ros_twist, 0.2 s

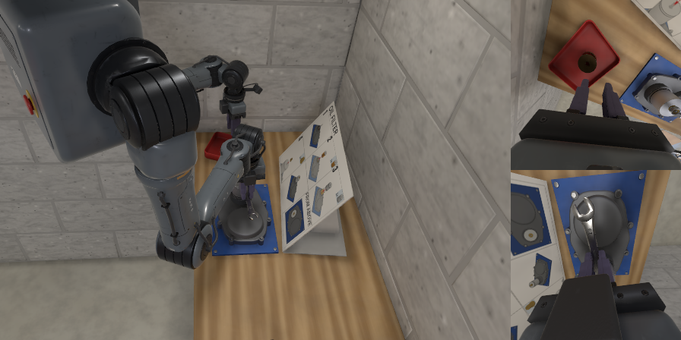R 380 -51 969, 3 -3 -100, -91 41 -4, 12. L 501 200 994, 0 0 -100, -26 -97 0, 28. Base. Camera -155 -711 1879, 47 55 -69, 80 -59 7

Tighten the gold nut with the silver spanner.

right_twist: {linear: {x: -0.043, y: 0.041, z: 0.000}, angular: {x: -0.01, y: -0.01, z: -0.73}}
right_gripper: {position: 0.000}
left_twist: {linear: {x: 0.018, y: -0.012, z: 0.007}, angular: {x: -0.01, y: -0.01, z: 0.00}}
left_gripper: {position: 0.028}
cmd_vel: {linear: {x: 0.000, y: 0.000}, angular: {z: 0.00}}
